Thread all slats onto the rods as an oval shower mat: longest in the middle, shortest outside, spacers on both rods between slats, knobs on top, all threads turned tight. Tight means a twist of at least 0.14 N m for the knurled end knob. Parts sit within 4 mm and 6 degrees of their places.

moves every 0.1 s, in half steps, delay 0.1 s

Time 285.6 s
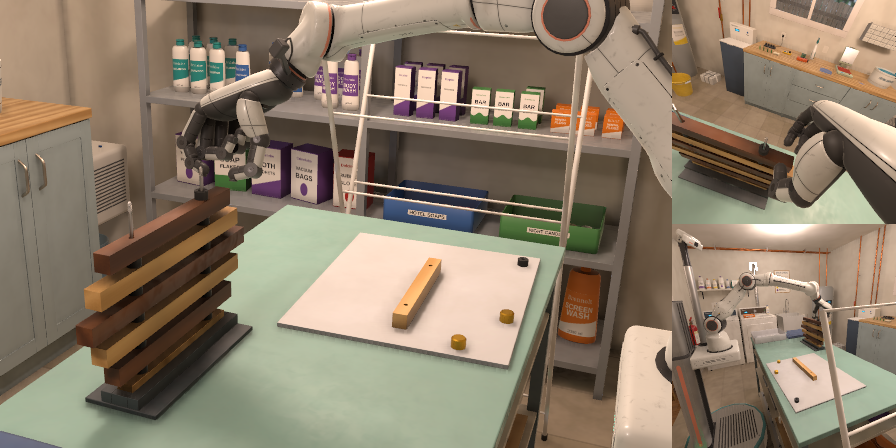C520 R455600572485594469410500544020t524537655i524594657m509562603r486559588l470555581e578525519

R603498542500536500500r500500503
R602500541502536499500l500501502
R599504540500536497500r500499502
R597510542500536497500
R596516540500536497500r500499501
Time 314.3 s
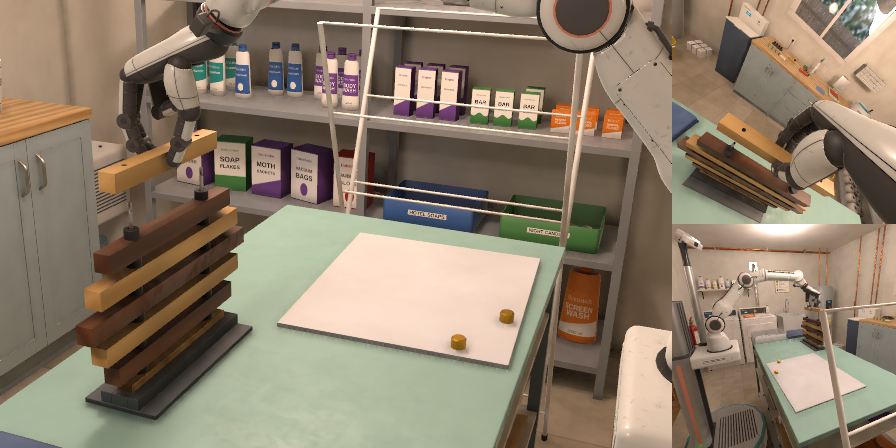C520 R438582539497600503407496538019t522546677i534586678m509587678r486561579l469559573e571522499

R509512498502500503500
hold
hold
hold
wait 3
R504504499501500502500
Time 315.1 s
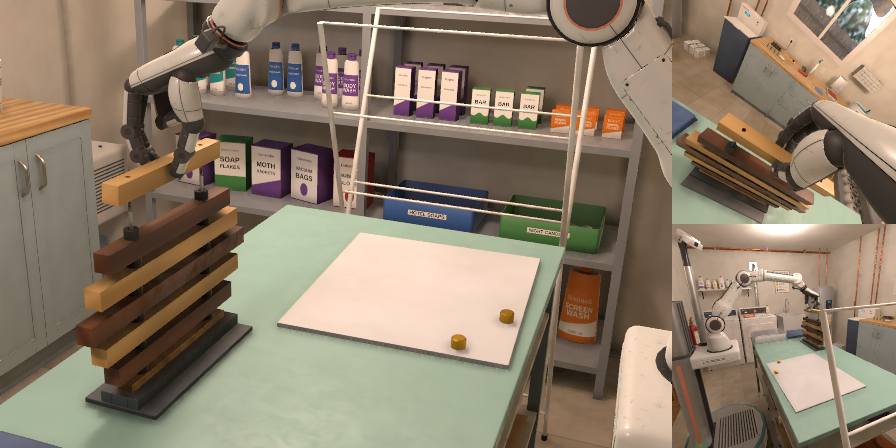C520 R438584539496600504408494538019t522546677i534586678m509587678r486561579l469559573e573520498

R506510498502500503500
R506514498502500503500
R503512500
R503508500
hold
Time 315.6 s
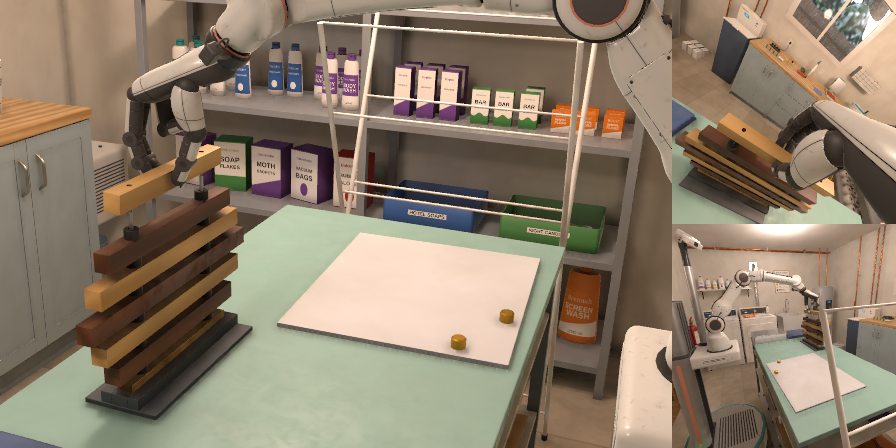C520 R439587538494600506408492538019t522546677i534586678m509587678r486561579l469559573e574519497

hold
hold
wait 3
R506502501
R507506500
R507506500
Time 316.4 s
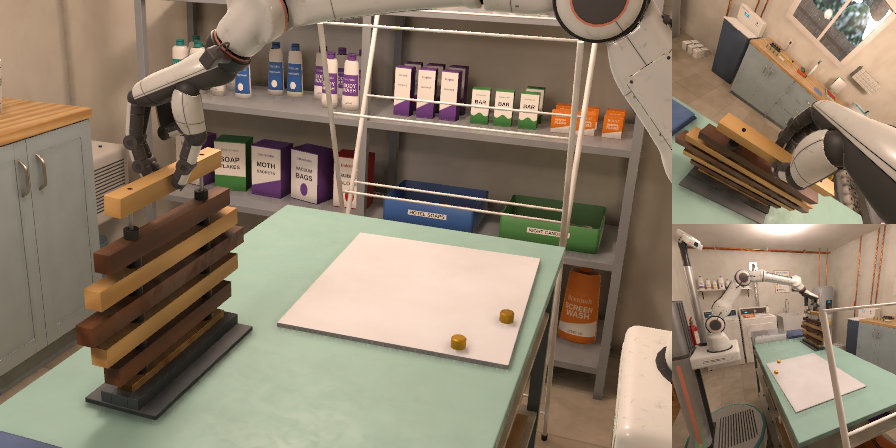C520 R439589538494600506408492538019t522546677i534586678m509587678r486561579l469559573e574518497

R504506499
R504508499
R503508500
R503502500
hold
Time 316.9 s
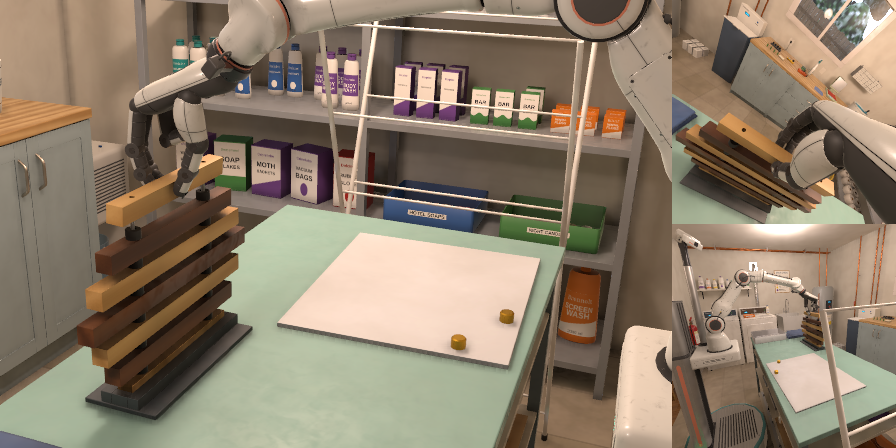C520 R439591538494600506408492538019t522546677i534586678m509587678r486561579l469559573e575518497

hold
hold
R503498500
Rt504534487
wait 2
R500506503496500495500
R495516504494500489500
R494520505497500490500
R497516502498500494500
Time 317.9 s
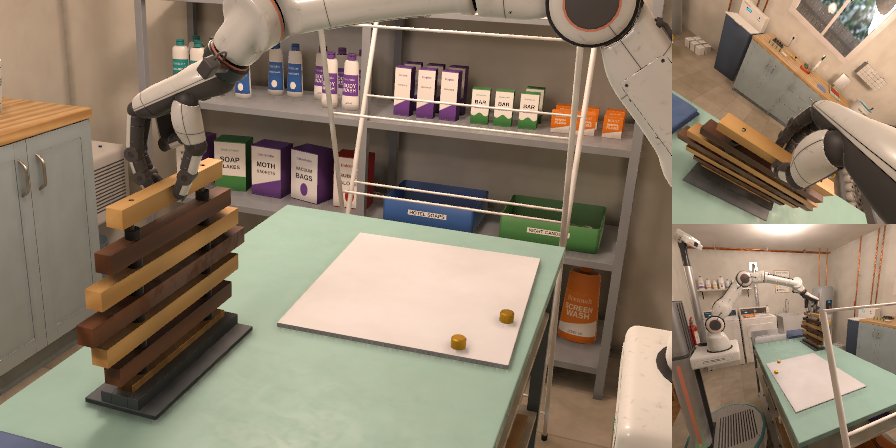C520 R439593539498600504407497538019t522546676i534587678m509587678r486561579l469559573e572521498

R502506499
hold
R503498500
hold
Rt503526491i498488496m499487494
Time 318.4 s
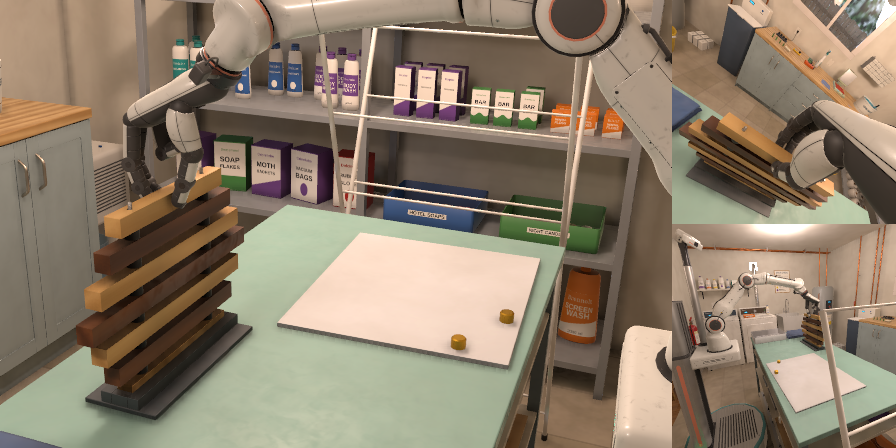C520 R438596539501600503407500538019t522546676i534587678m509587678r486561579l469559573e569523499

Rt501509498i499496499m500495499
Rt500499500i500501500m500501500
Rt500499500i500501500
Rt500499500i500502500m500502500
Rt500499500i500502500m500502500
R503496500t500495500i500506500m500507500r500499502l500499502
R504476499t500491499i500508500m500509499l500500504
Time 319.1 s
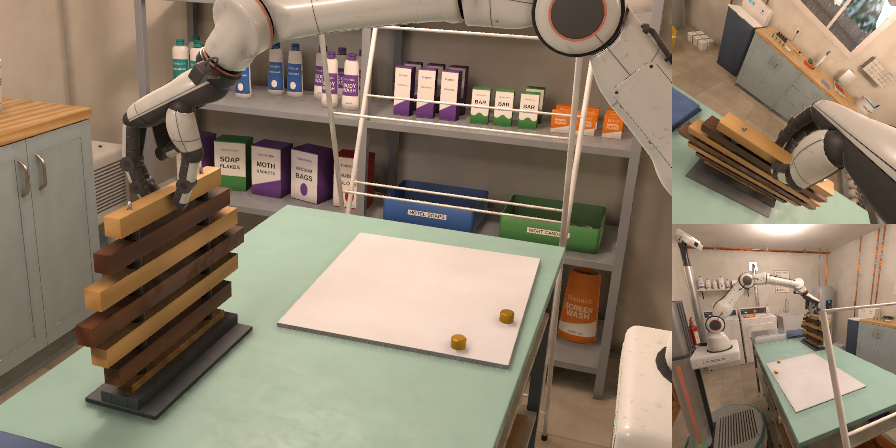C520 R438596539501600503407500538026t522542677i534590678m509590679r486561579l469559573e569523499

R509454498t500494500i500506500m500506499r500497508l501497507
R530446490500500500500r500498505l501499504
R555456483499498498500r500496506l501497505
R578470490500490500500r500497505l501498504
R595486503500480500500l501498504
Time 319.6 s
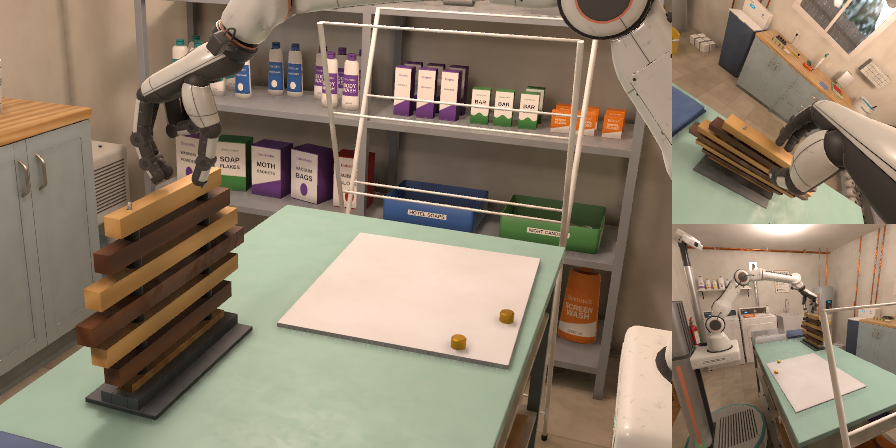C520 R446585536500600503407499536040t522535677i534597678m509597678r486556588l469556581e576518497

R601506513499474498500r500500503l501500503
R600522522498470497500r500501502
R595540523498468497500
R590552522499468498500r500501502
R590560522498468497500
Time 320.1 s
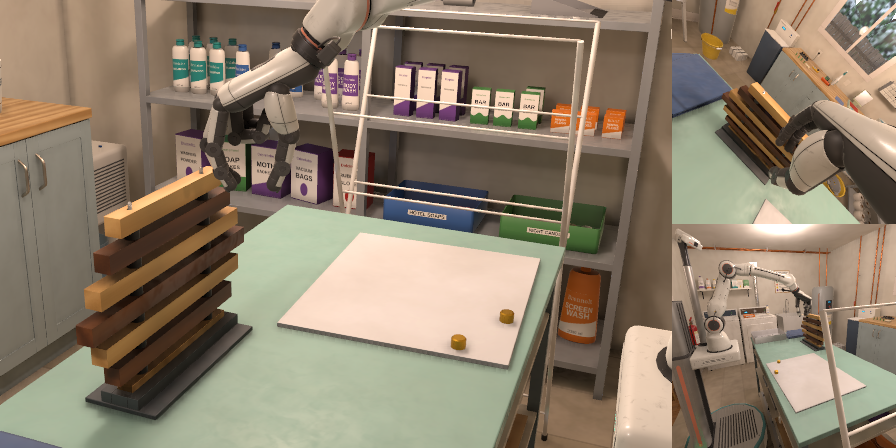C520 R473591540500600503400499510040t522535677i534597678m509597678r486556593l470555585e596507495

R589558520498470497500
R589562520498468497500
R587560519499468498500
R587562519498470497500
R589562520498470497500
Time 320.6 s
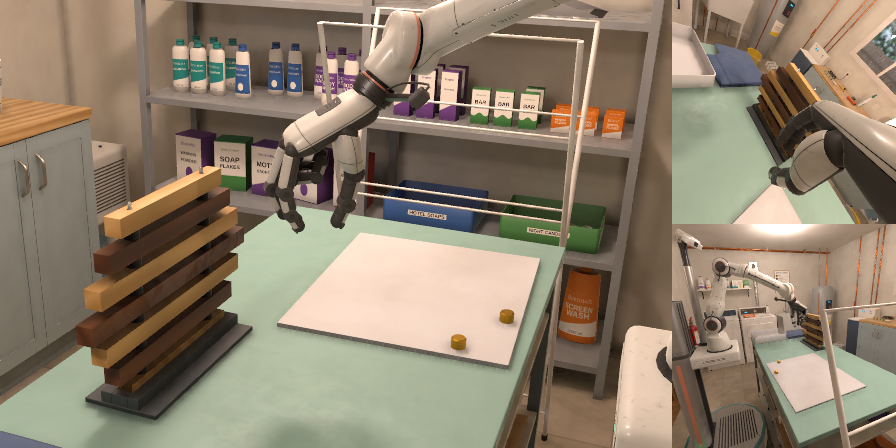C520 R496608545499600503402500480040t522535677i534597678m509597678r486557594l470555585e604504497

R586562520498468497500
R587562519498468497500
R587564519498468497500
R587562519498468497500
R587562519499468496500
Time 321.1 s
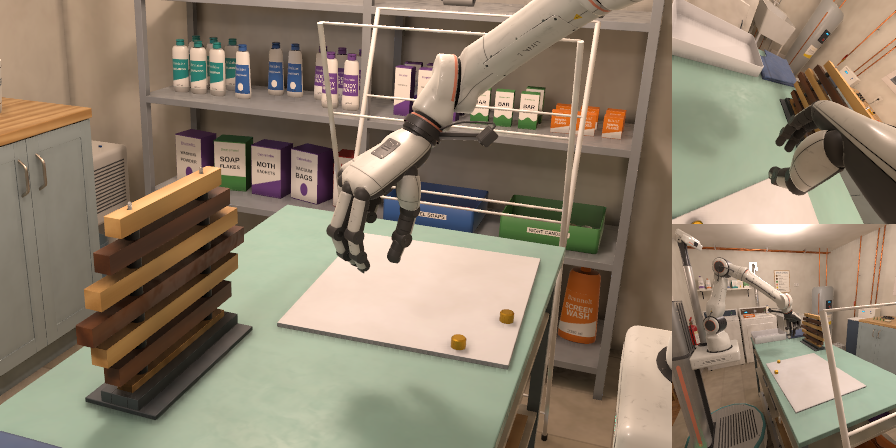C520 R520624550499600501413499452040t522535677i534597678m509597678r486557594l470555585e606506503

R589564520499468496500
R589564520499468496500
R587562519498470497500
R586562517498470497500
R581558516500470497500
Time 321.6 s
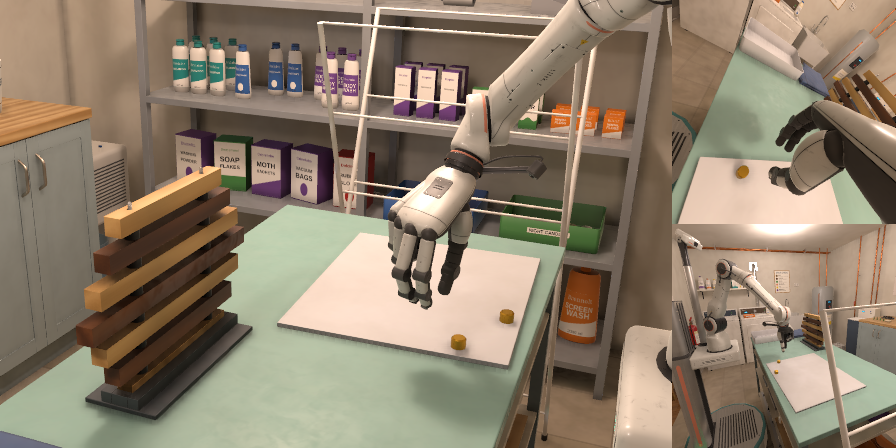C520 R543641555498600500431499428040t522535677i534597678m509597678r486557594l470555585e605509514

R564546514500476497500
R544532509499484496500
R524516505
hold
hold
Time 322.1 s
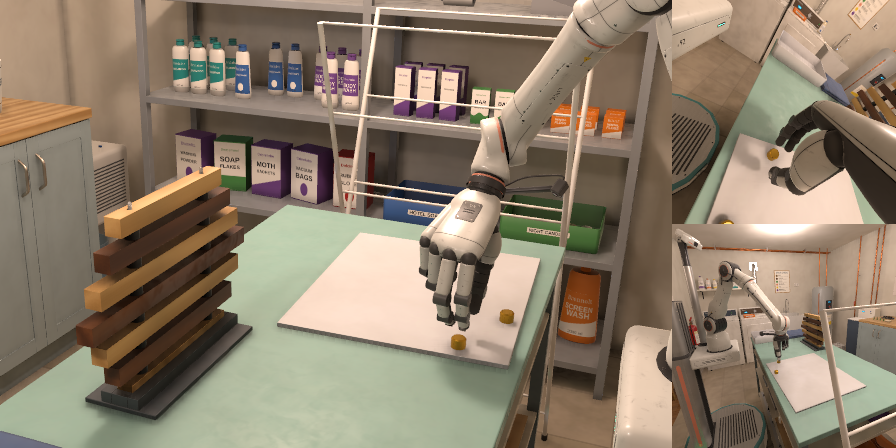C520 R556650557499600500443499418040t522535677i534597678m509597678r486557594l470555585e604513523

hold
hold
R502500499
R500500497
hold
hold
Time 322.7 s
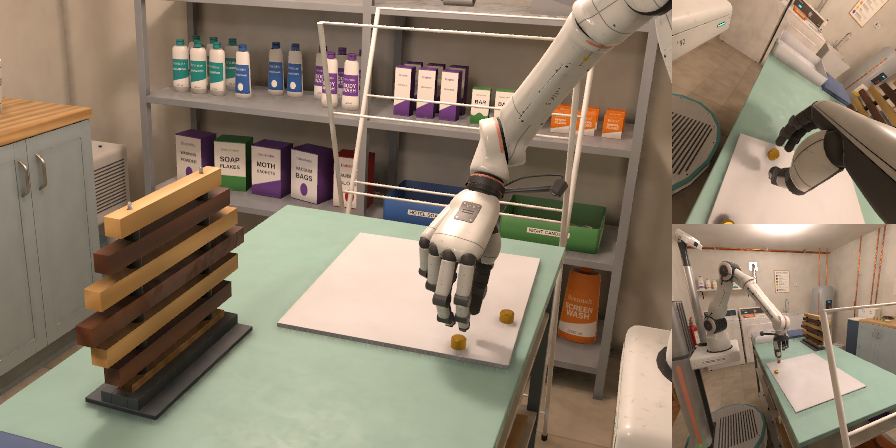C520 R556650557500600500443500418040t522535677i534597678m509597678r486557594l470555585e604514523

hold
R500500500
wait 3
R495508486t500501500
R489518476500498500500t500506499i499498500m500498500r500501499l500500499
R490526480t500503500r499500500l500501500
R494530489t500503500
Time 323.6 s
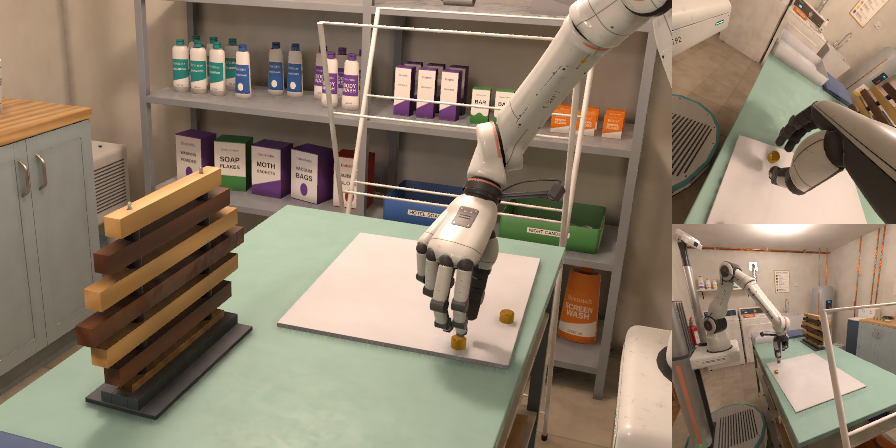C520 R554653555500600500443500418038t522537677i534597678m509597678r486557594l470555584e603514523

R498532494t500509498i500495499m500496499r500500497l500500498
R500524497t500501500i500499500m500499500r500501500l500499500
R504514499t500506498i500497499m500496499r500501498l501500499
Rt499496501i500501501m500500501r500500502l501500501
Rt500496501
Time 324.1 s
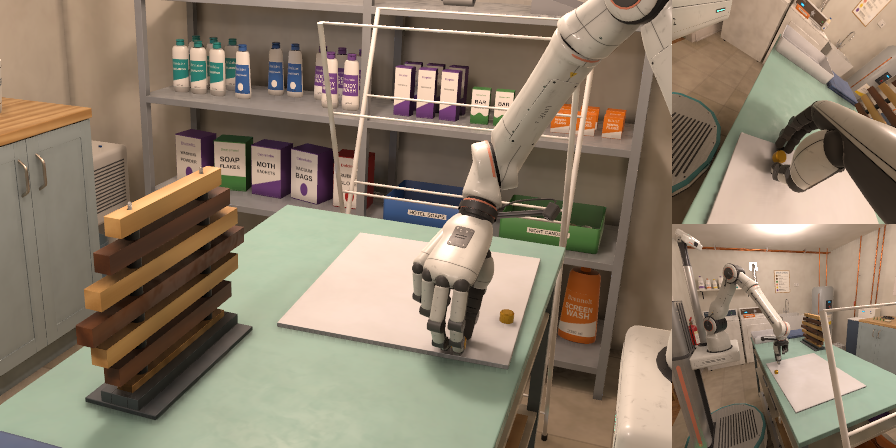C520 R553660553500600500443500418028t522544676i533593677m509593677r486557593l470555584e600517526

hold
Rt500500501i500498500m500497500
Rt500504500i500495500m500494500
Ri500494500
Rt500506500i500495500m500494500
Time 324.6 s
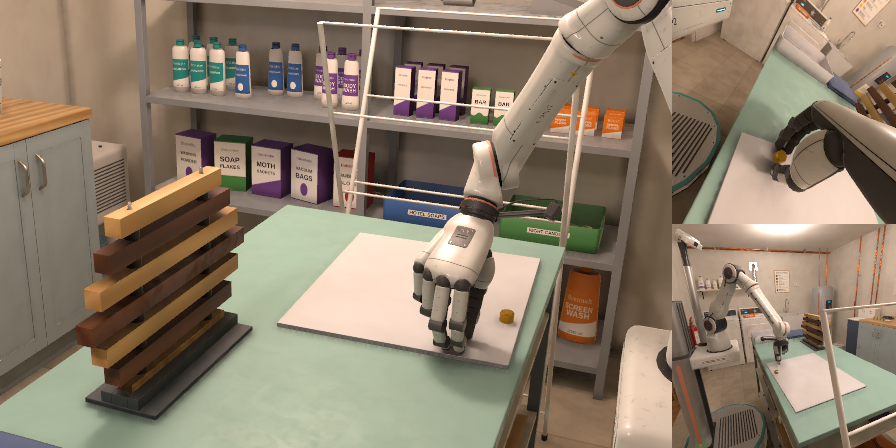C520 R554659553500600500443500418027t522542677i533590678m509590678r486557594l470555584e600517526

R499500498i500494500m500494500
Rt500505500i500494500m500494500
Rt500501499i500494499m500500499
Rt500509498i500497499m500496498r500500499l500500499
Rt501516496i499495498m499493497r500500496l500500497
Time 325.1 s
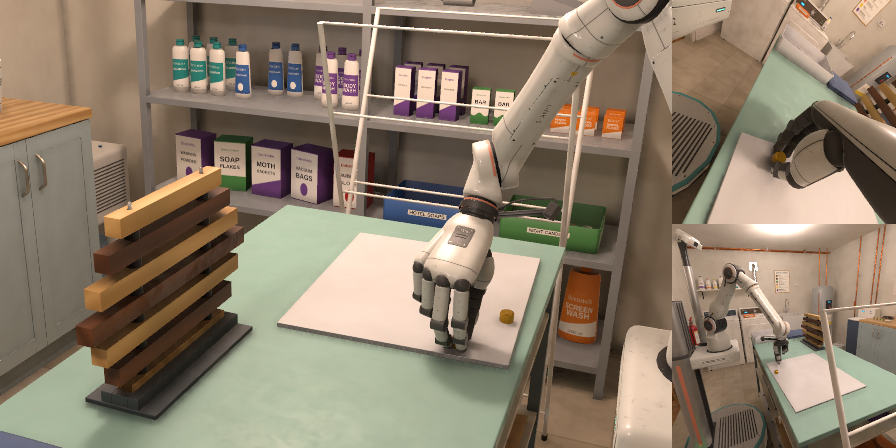C520 R553659553500600500443500418017t522544677i534583679m509584679r486557594l470555584e600517526

Rt501522493i498493497m499490496l501500496
Ri498492497r500500496l501501496
Rt501520494i498491497m500490496r500500496l501501496
Ri498490497r500500496
Rr500501496l500501497
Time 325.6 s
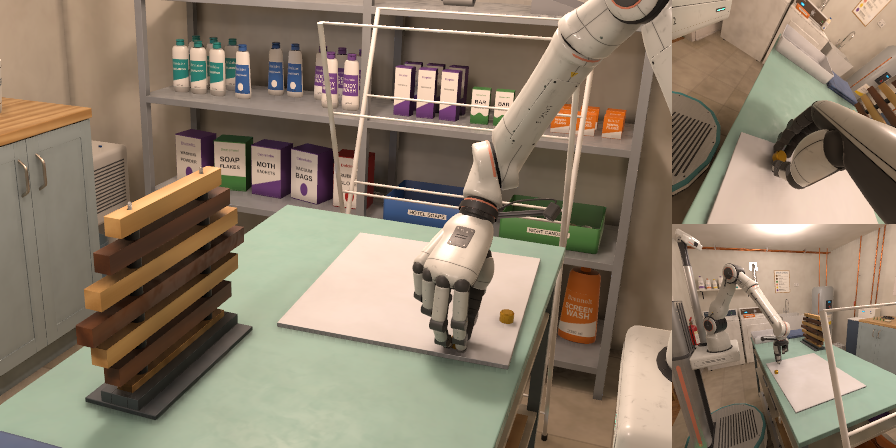C520 R553660553500600500443500418014t522548676i534583678m509583678r486557588l470556579e600517526

R502500499r500501496l500501497
R502496499
R502476499r499501496l500501497
R499450498
R493428500500502500500
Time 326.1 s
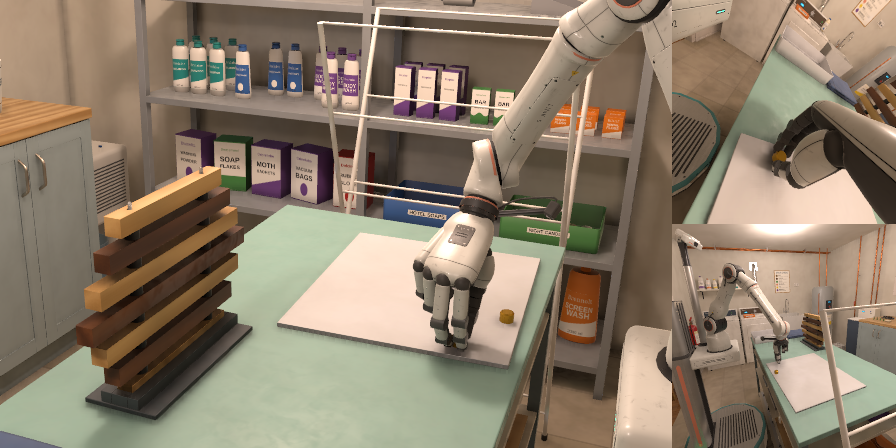C520 R553658553500600500443500418014t522547677i534583678m509584678r486558582l470558574e601516525

R483418501500506500500r500502499l500501499
R464414505500512500500
R448412507500516500500
R439412506499518498500r499502499
R436412506500518500500
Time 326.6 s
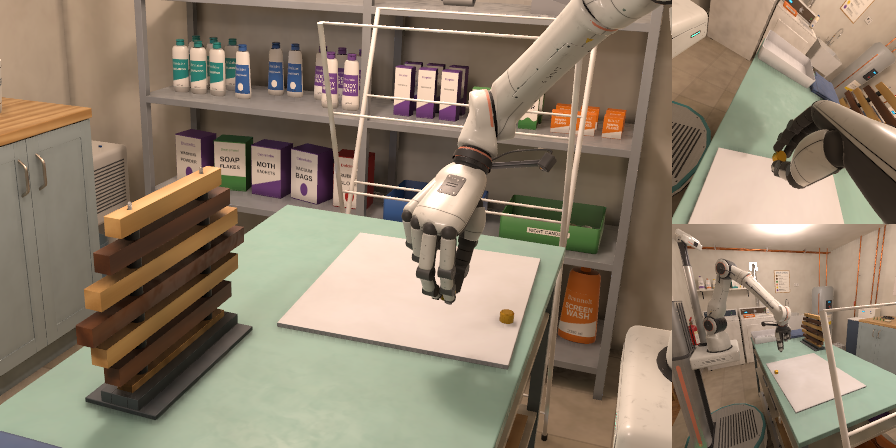C520 R546636555500600501437500423014t521547677i533583678m509584678r486560580l469559573e606509514

R438416507498518501500
R436414509498518501500
R438416507500518503500
R438414507500518503500
R438414507501518502500
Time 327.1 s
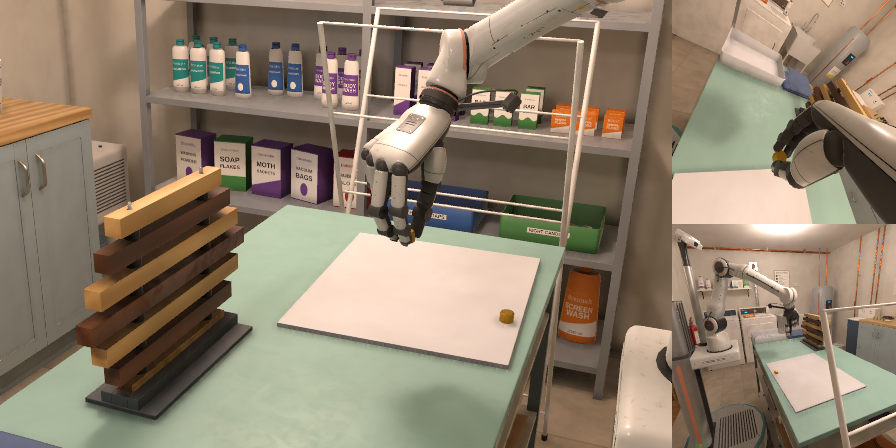C520 R528612557501600500424500435014t521547677i533583678m509584678r485561580l469559572e606507507

R436414509501520502500
R432418509500520503500
R427424510500520503500
R422436510501520502500
R413444511501520502500
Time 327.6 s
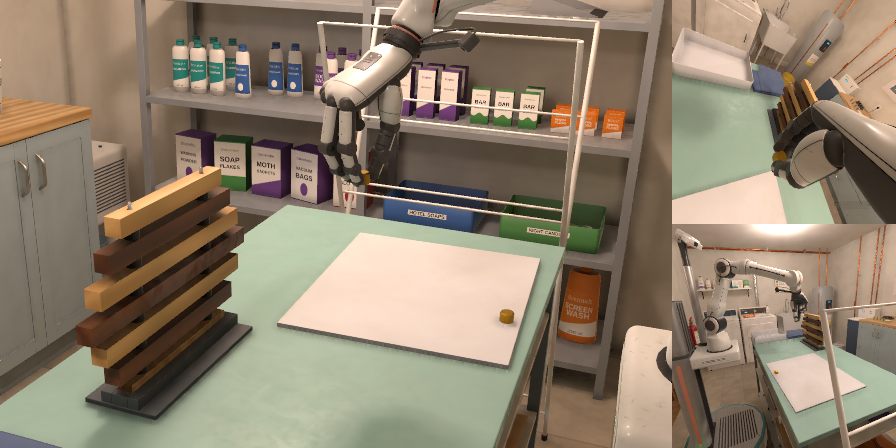C520 R509590560501600499413501450014t521548677i533583678m509584678r485561580l469559572e603507507

R406456512502520503500
R403470514502522503500
R400482514501522504500
R398494515501520504500
R397504513502518503500
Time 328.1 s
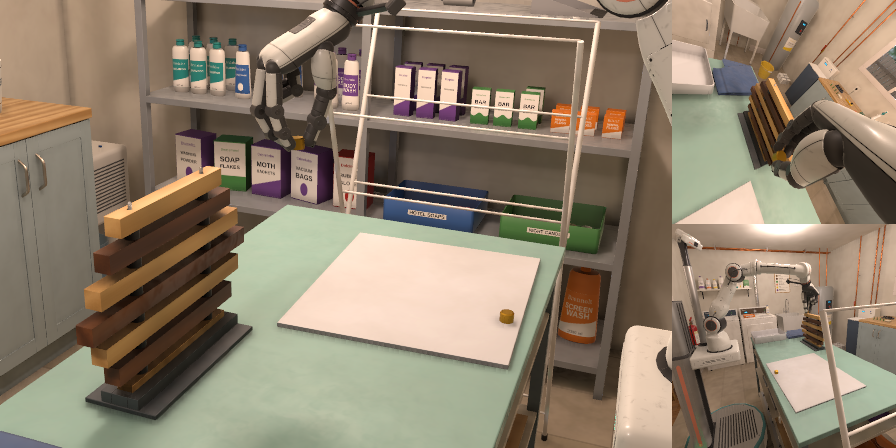C520 R483579564502600499405501469014t521548677i533583678m509584678r485561580l469559572e590514512

R395512515502520503500
R398516515504520505500
R404514513504518505500
R426510511502512503500
R449508509501508504500t503519494m499489495
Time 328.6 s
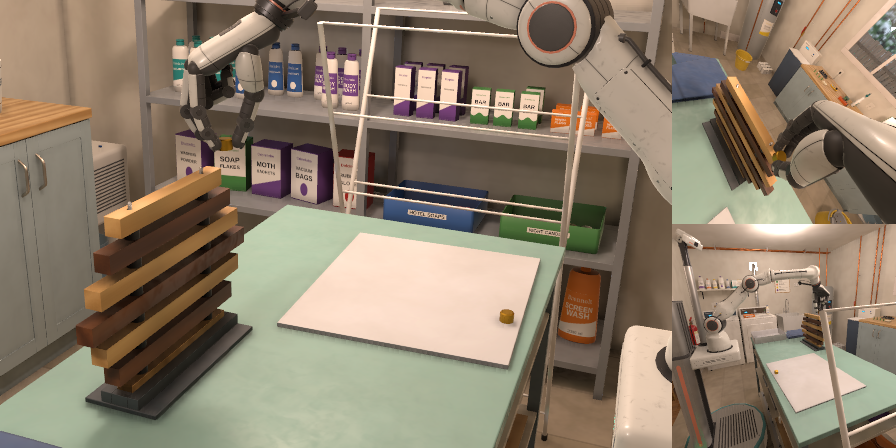C520 R454582568502600499401502486014t521548677i533583678m509584678r485561580l469559572e570532520

R475504507
R492500503502502503500
hold
hold
hold
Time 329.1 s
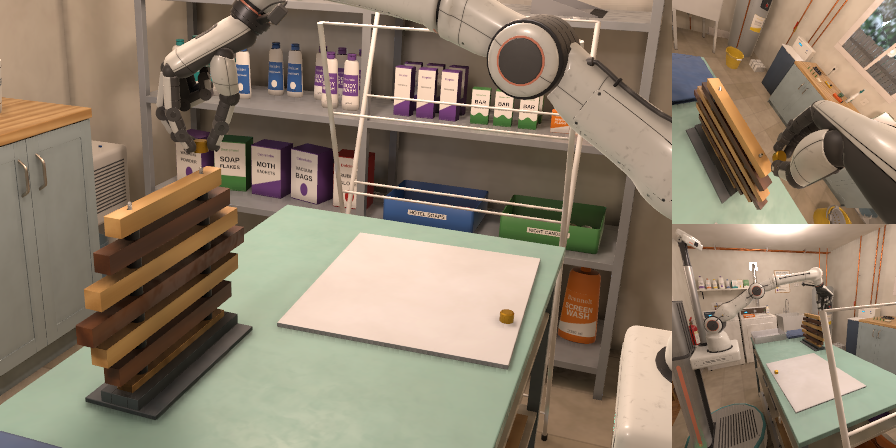C520 R447583569501600500400501490014t522547677i533583678m509583678r485561580l469559572e564540522

hold
hold
hold
R503498498
R503500488
R505504471
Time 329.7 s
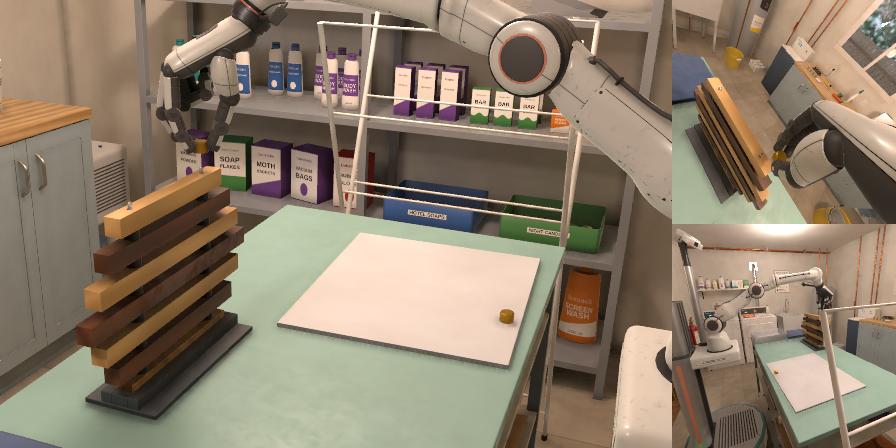C520 R447583569500600500400500490014t522547677i533583678m509583678r485561580l469559572e564540522

R509512463
R509516468
R505518481
R502518493
R502512499
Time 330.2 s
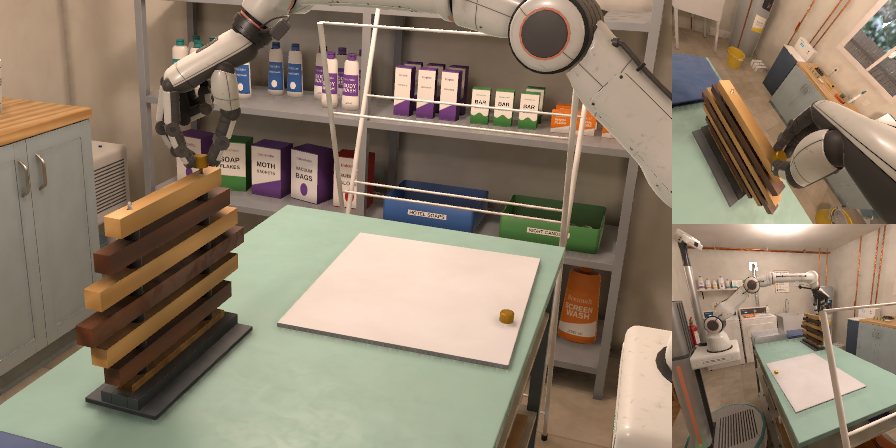C520 R448588562500600500400500490014t522547677i533583678m509583678r485561580l469559572e568531516

hold
Rt501519494i498490496m500491496
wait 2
R503500498500512500500
R503500498500528500500
R503500498500540500500
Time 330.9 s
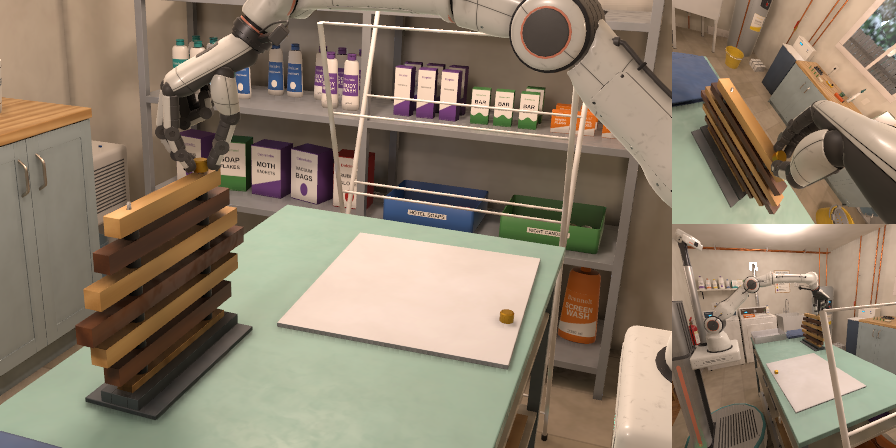C520 R448589562500600500400500494014t522547677i533582678m509583678r485561580l469559572e569530515

R503500498500548500500
R503498498501552502500
R503498498503550500500
R503498498502550499500
R502500499502552499500
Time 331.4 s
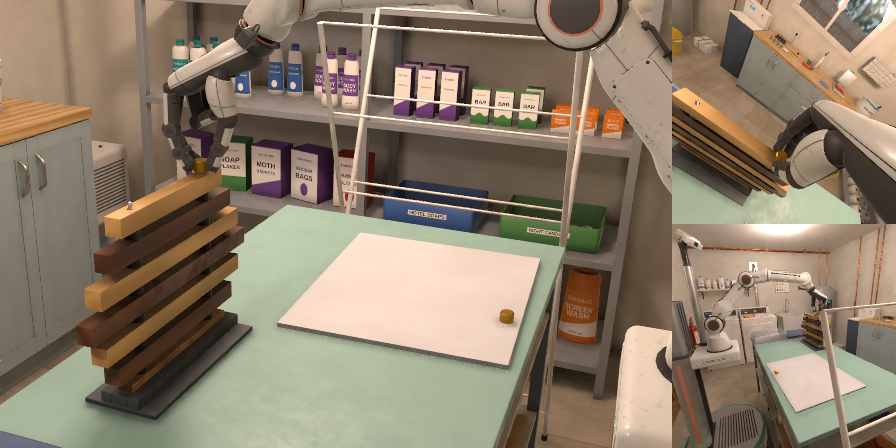C520 R448589562500600499407500537014t521547677i533582678m509583678r485561580l469559572e574522508

R502500499502554499500
R503498498502558499500
R502500499502566499500
R499500498500574497500
R499500498500574497500
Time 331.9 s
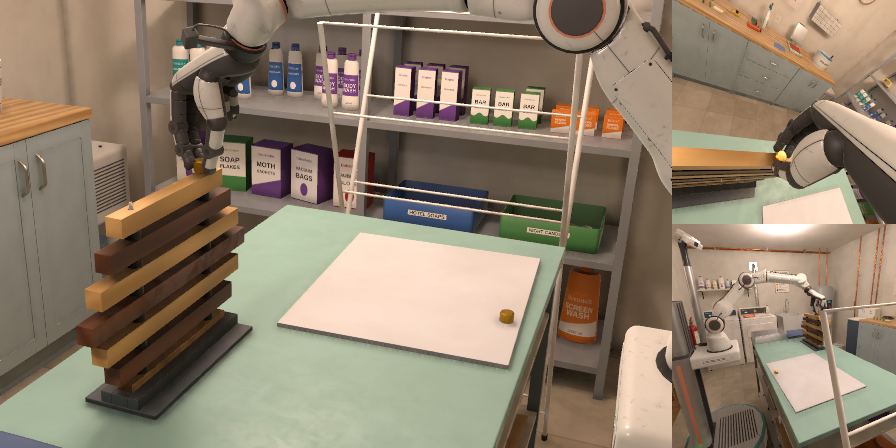C520 R448589562499600499440500580014t521547677i534582678m509583678r485561580l469559572e570523502

R500500497502564496500
R503500498502548496500
R503502498500532497500
R503502498499516498500
hold
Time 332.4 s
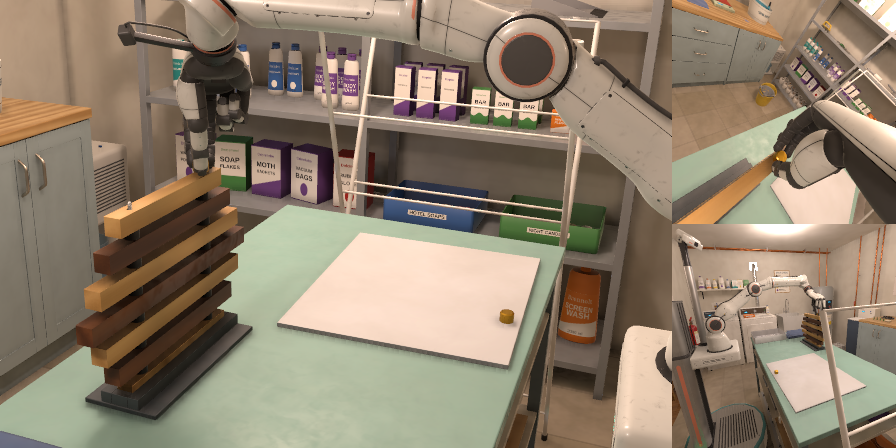C520 R448589562499600500490500599014t521547676i534582678m509583678r485561580l469559572e556538501

hold
Rt502515496i499492498m500493498
Rt501505499i500497499m500498499
Rt500499500i500501500m500501500
Rt500499500i499501500
Rt500498500i499502500m500501500
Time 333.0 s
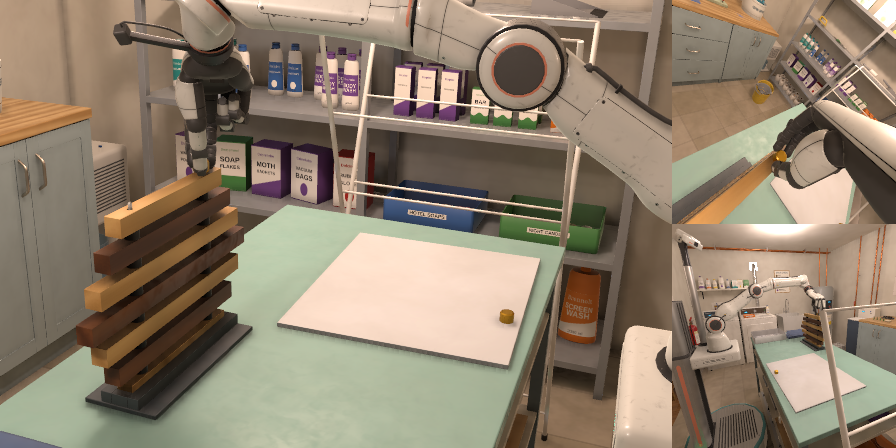C520 R448589562500600500492500600016t521547677i534583678m509584678r485561580l469559572e555540501

Rt500498500i500502500m500502500
Rt500496500i500504500m500504500
Rt500497500
Rm500503500
Rr500499501l500499501
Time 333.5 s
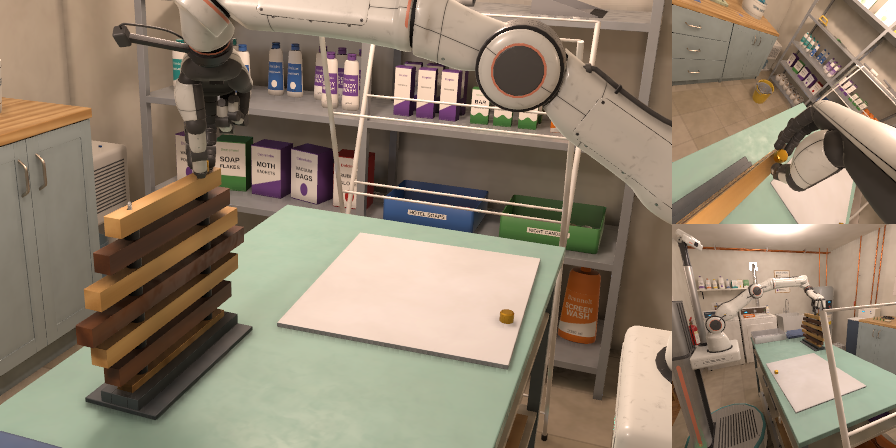C520 R448589561500600500492500600025t521542677i534588678m509589678r485561580l469559572e555540501

Ri500501500r501496504l500497504
Rt501501500r501497509l501496506
Rl501498507
Rr500500505l501500504
Rr500500503l501500502
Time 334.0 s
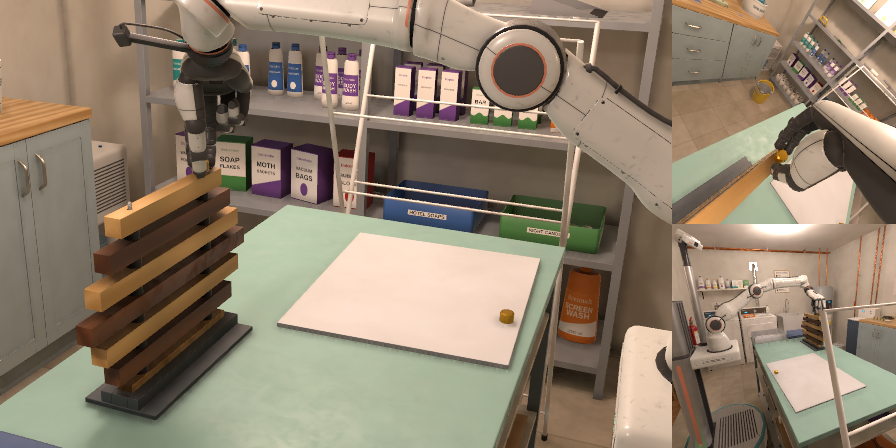C520 R448589561500600500492500600025t521543677i534590678m509590678r486558588l469556580e555540501

Rr500500503l501500502
Rr500500503l501500502
Rr499500503l500500503
R504496502
Rr500500501l500500502
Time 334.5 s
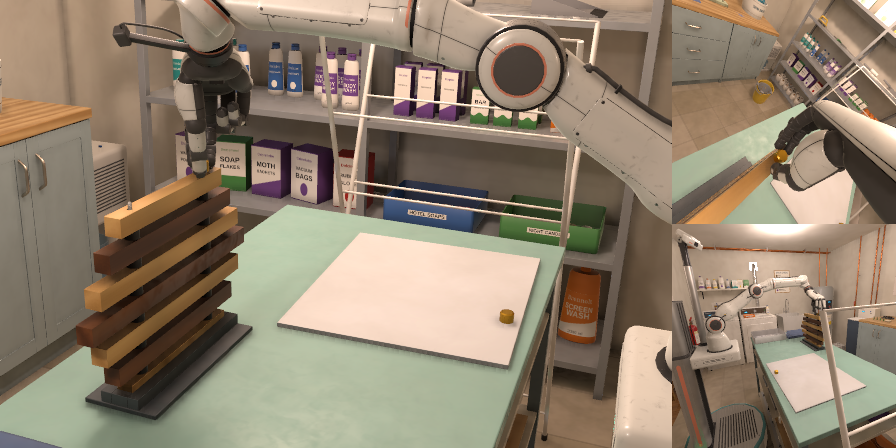C520 R448589561500600500492500600025t521543677i534590678m509590678r486557593l470556583e555540501

hold
hold
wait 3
R503498500502484499500
R503498500502468499500
R506496501500450500500
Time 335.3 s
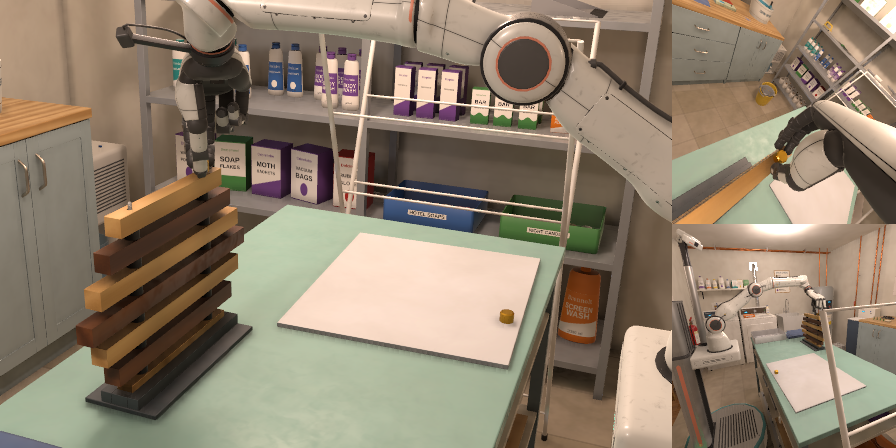C520 R448589562501600500484500599025t521543677i534590678m509590678r486557594l469556585e556538501

R506496501500434503500
R506496501498428504500
R504496499498428504500
R504496502501430504500
R505496504501436504500
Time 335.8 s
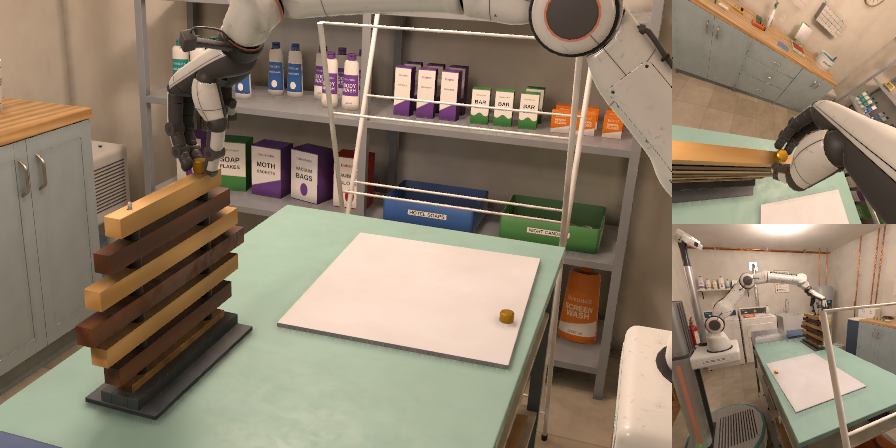C520 R448589561502600500428501570025t521543677i534590678m509590678r486557594l469556585e570524503

R504496502498440504500
R501496502498440504500
R501496502498440504500
R502498503497442502500
R502500503497440502500
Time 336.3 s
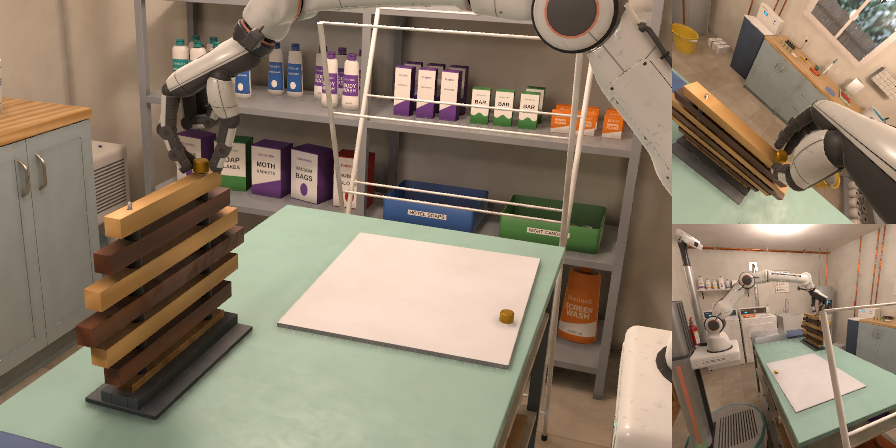C520 R448589561501600501402501518025t521543677i534590678m509590678r486557594l469556585e573523509

R504500502497436502500
R504498502498440501500
R503498500497454500500
R504500499497470500500
R504500499497486500500
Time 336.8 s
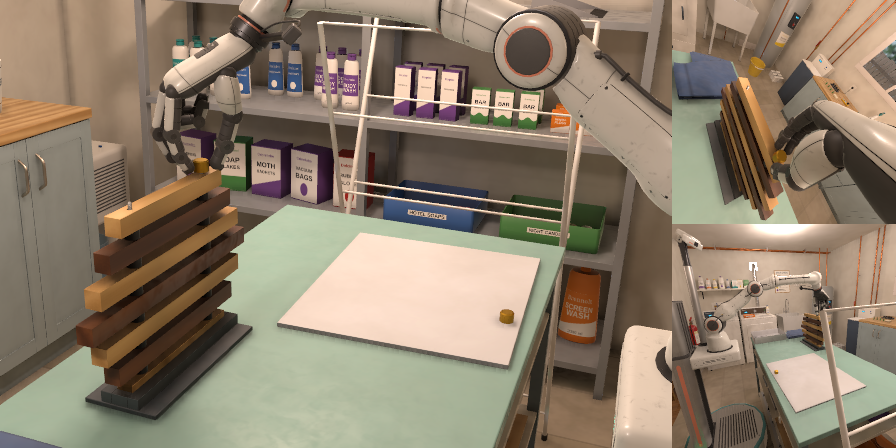C520 R448589562500600501405500468025t521543677i534590678m509590678r486557594l469556585e565537520

hold
hold
hold
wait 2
R502498499
hold
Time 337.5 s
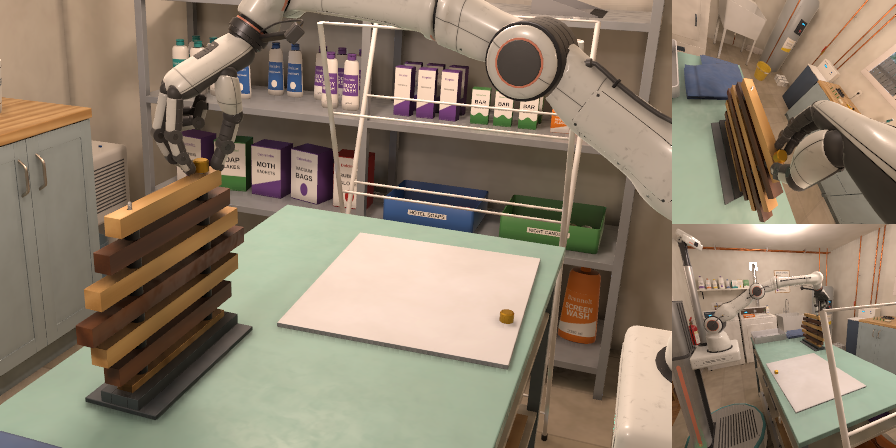C520 R448589562500600500406500465025t521543677i534590678m509590678r486557594l469556585e563541522

hold
Rt500502500i500498500m500498500
Rt500505500i500494500m500495500
Rt500505500m500495500
R502498499500502500500t500505500i500494500m500495500
Rt500499500i500499500m500494500
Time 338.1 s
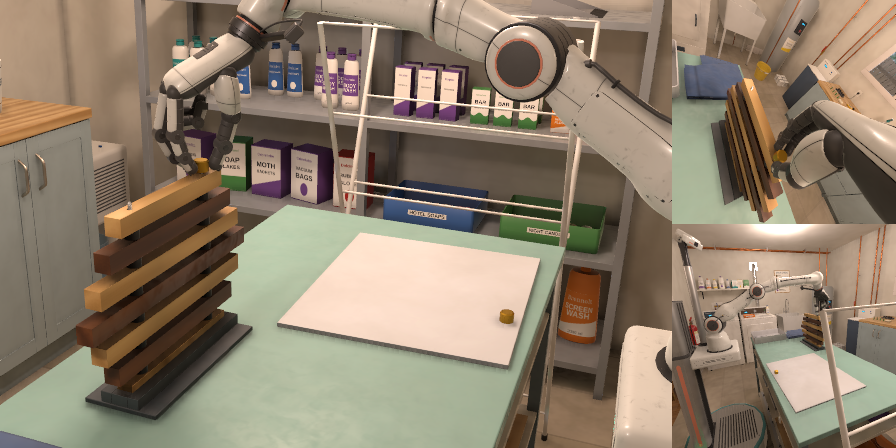C520 R448589562500600500406500465018t522546677i534586679m509586678r486557594l469556585e563541522

R502498499500504500500t500504499i499497499m500499499
R502500499500514500500t501508497i499496498m500498498r500500498l501500498
R503498498500528500500t501510497r500500496l501501496
R503498498501542502500m500497499r500500496
R503496498501554502500t502510498i499496499r500500496l501501496
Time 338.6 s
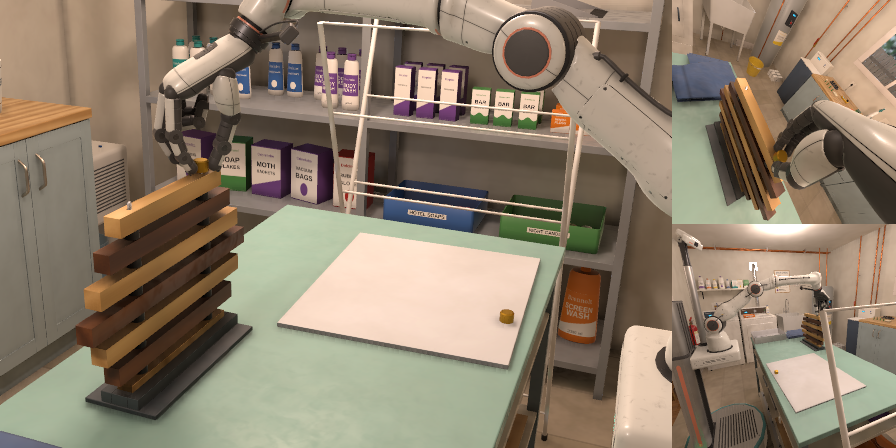C520 R448590562501600500403501476016t521547676i534584678m509585678r486557591l470556583e566536519

R503496498501558502500i499495499m499495499r500500496l501501497
R502496499501554502500t502510498m499495498r500500496l501501497
R500496497501552502500i499494498r500501496l500501497
R503496498503550500500t502510497r500501496l500500497
R503496498503550500500r499501496l500501497
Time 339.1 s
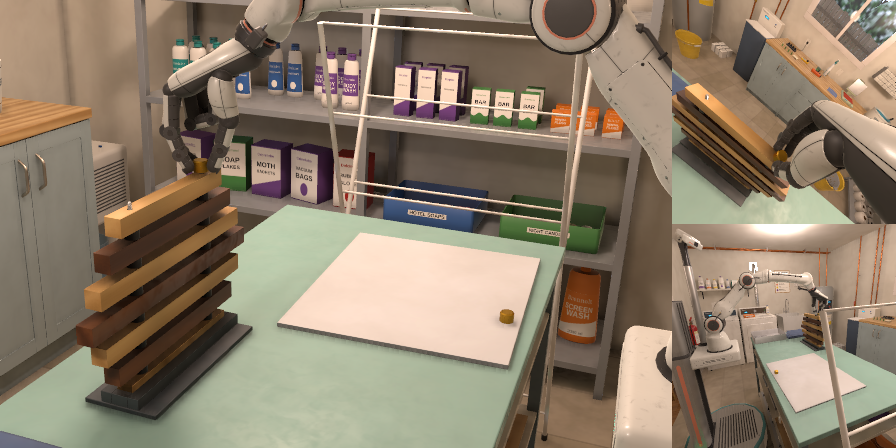C520 R448590562500600499404500527016t521547677i534584678m508585678r486558585l470558577e573523509

R502496499502552499500
R500496497502552499500r499501497l500501497
R500496497503556498500
R500496497503568498500r500502498
R500496497502576499500
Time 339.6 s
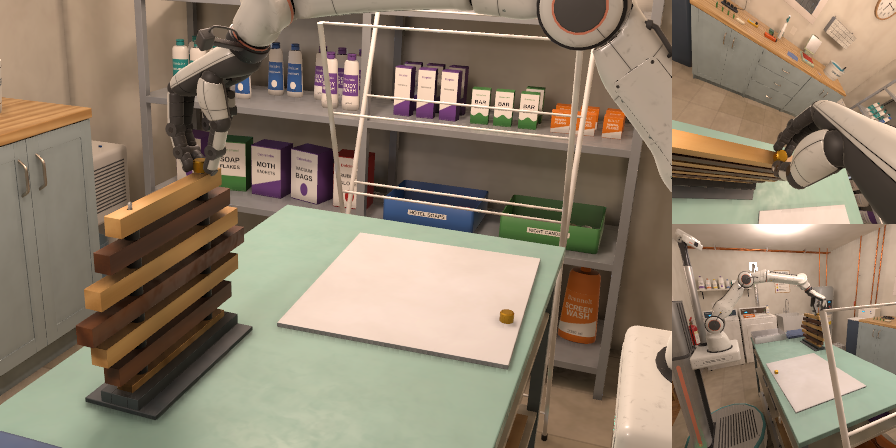C520 R448589561500600499429500571015t521547676i534584678m508585678r486559580l469559573e572522503

R500496497502574499500
R500498497502566496500
R500498497502550496500
R502498496500532497500
R503498498500516497500
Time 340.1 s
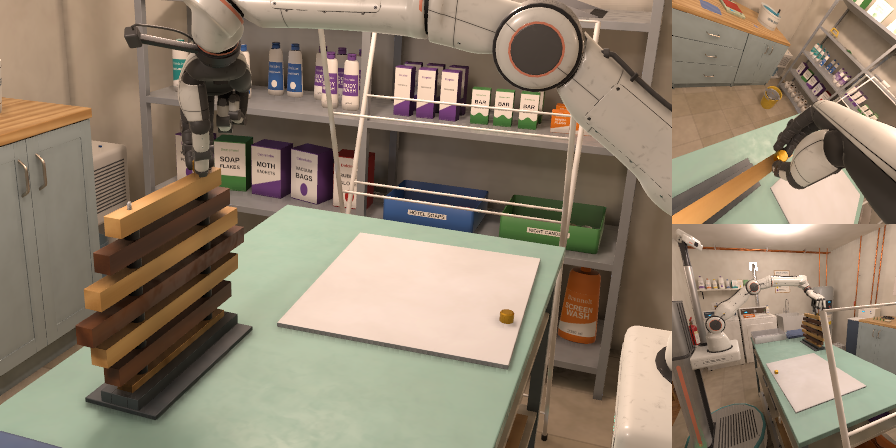C520 R448589561499600500484500599015t520547676i534584678m508585678r486560579l469559572e558535501

R503498498
hold
hold
Rt503508498i499495499
Rt501503499i500498499m500498499
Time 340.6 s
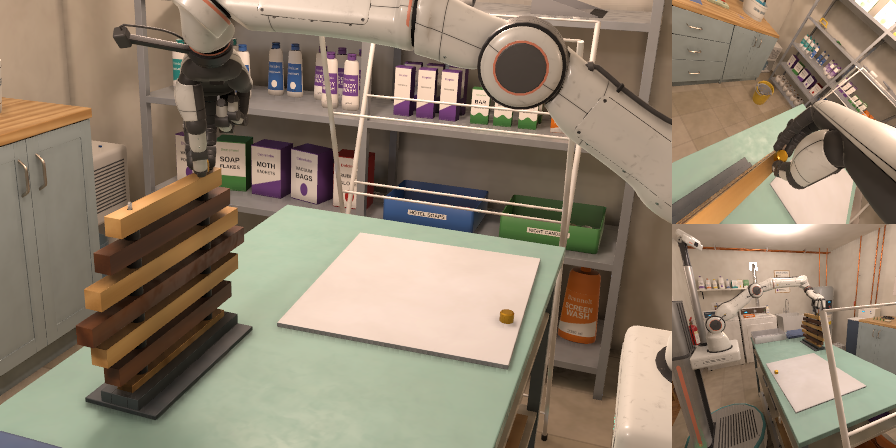C520 R448589561500600501491499600015t520548676i534584678m508585678r486560579l469559572e555539501

Rt500499500i500500499m500501500
R502498499500496500500i500501500m500501500
R503498500500484500500t500498500i500502500m500501500
R504498499498470501500t500497500i500502500m500502500
R506496501498450501500t500496500i500503500m500503500
R504494502501434502500t500498500
